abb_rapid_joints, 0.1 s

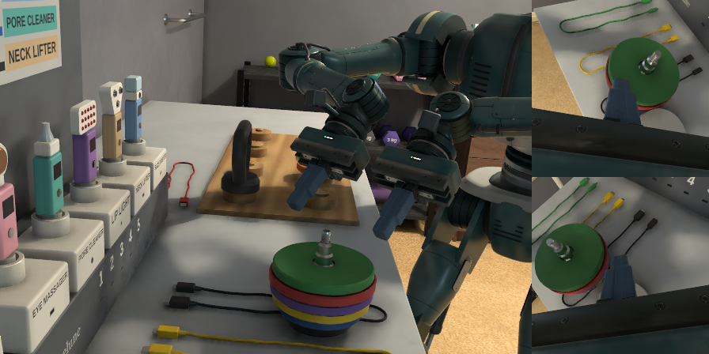R joints 82 29 -88 94 -144 69 73, 632 -97 133, 77 2 -64, 3 -100 0, 0. L joints 90 20 -98 91 -141 71 86, 623 48 133, 76 2 -64, 3 -100 1, 0. Torso joints 360. Base. Camera 1291 433 434, -71 -64 -30, -68 73 6
T_ROB_R: MoveAbsJ [82.0,29.3,-88.2,94.1,-144.4,68.9,73.1], vmax, fine, tool0;
T_ROB_R: g_MoveTo 0.0;
T_ROB_L: MoveAbsJ [89.5,20.2,-98.1,91.0,-140.9,71.3,85.6], vmax, fine, tool0;
T_ROB_L: g_MoveTo 0.0;
Set_torso [360.1];
Set_base [0.0,0.0,0.0];

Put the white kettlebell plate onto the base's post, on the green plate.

T_ROB_R: MoveAbsJ [80.2,37.1,-91.0,102.2,-145.0,65.2,73.3], vmax, fine, tool0;
T_ROB_R: g_MoveTo 0.3;
T_ROB_L: MoveAbsJ [86.2,16.4,-98.9,94.4,-143.2,78.8,94.3], vmax, fine, tool0;
Set_torso [359.0];
Set_base [-0.1,-0.1,0.0];
